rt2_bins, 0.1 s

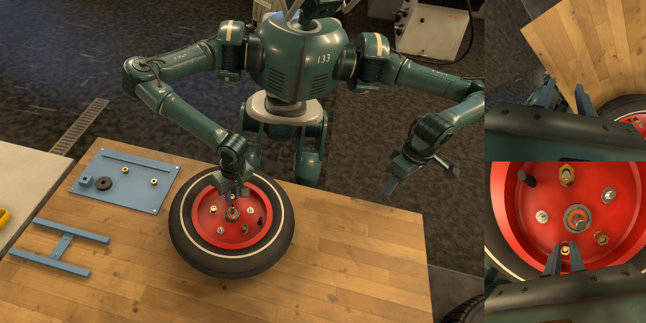R 425 -164 81, 0 1 -100, 64 -77 -1, 16. L 418 269 195, 0 -1 -100, 63 -78 1, 39. Base. Camera 981 -126 894, -65 -2 -76, -8 100 5

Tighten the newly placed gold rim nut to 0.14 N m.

0 128 128 128 127 129 84 227 128 128 128 128 128 128 164 128 128 128
